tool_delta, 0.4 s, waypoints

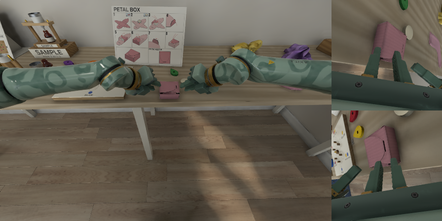R 81 307 405, -55 68 49, 78 63 1, 16. L -45 306 410, 48 64 60, 79 -61 1, 24. Base. Head -1 48. Camera 379, 0 75 67, 100 0 0

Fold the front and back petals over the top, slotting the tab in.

R499500495498502499540 L500499495501500502540 B500500500 E501499
